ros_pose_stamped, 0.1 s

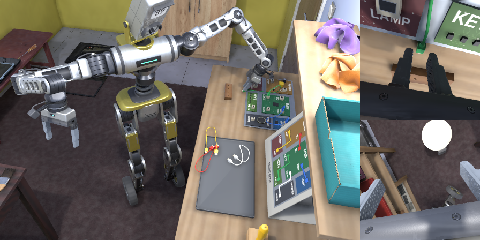R 397 -433 341, 27 -16 -95, -73 -68 -9, 110. L 107 567 35, -23 -35 -91, 83 -56 0, 22. Base. Camera 1240 -350 1167, -65 29 -70, 41 91 0
right_pose: {position: {x: 0.3969, y: -0.4331, z: 0.3407}, orientation: {x: 0.903, y: -0.401, z: 0.156, w: 0.019}}
right_gripper: {position: 0.1100}
left_pose: {position: {x: 0.1075, y: 0.5672, z: 0.0353}, orientation: {x: 0.862, y: 0.461, z: -0.186, w: 0.102}}
left_gripper: {position: 0.0218}
base: {forward: 0.0000, left: 0.0000, turn_left: 0.000}

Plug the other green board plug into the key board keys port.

right_pose: {position: {x: 0.3968, y: -0.4333, z: 0.3407}, orientation: {x: 0.903, y: -0.401, z: 0.156, w: 0.019}}
left_pose: {position: {x: 0.1070, y: 0.5663, z: 0.0263}, orientation: {x: 0.860, y: 0.464, z: -0.185, w: 0.102}}
